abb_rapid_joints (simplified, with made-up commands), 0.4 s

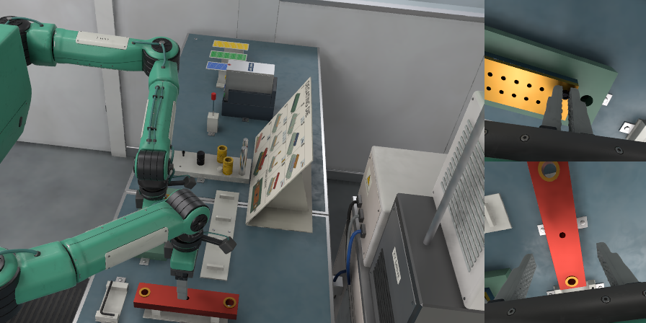R joints 90 45 -96 91 -91 84 -134, 643 -269 135, 0 -1 -100, 0 -100 1, 78. L joints 87 9 -103 93 86 -77 93, 525 -58 64, 0 1 -100, 14 -99 -1, 9. Torso joints 649. Base. Camera 766 -979 1070, -2 77 -63, 99 9 7
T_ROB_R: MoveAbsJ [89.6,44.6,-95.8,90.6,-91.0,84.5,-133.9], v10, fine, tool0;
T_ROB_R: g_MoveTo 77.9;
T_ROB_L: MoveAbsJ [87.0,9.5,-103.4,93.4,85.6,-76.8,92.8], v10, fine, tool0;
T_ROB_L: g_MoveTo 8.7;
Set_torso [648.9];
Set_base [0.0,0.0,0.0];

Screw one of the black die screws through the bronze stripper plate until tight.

T_ROB_R: MoveAbsJ [90.0,44.6,-95.6,90.7,-90.7,84.9,-133.9], v20, fine, tool0;
T_ROB_L: MoveAbsJ [88.4,9.3,-104.3,93.7,86.7,-76.2,37.0], v20, fine, tool0;
T_ROB_L: g_MoveTo 0.4;
Set_torso [644.1];
Set_base [-0.1,0.1,0.0];
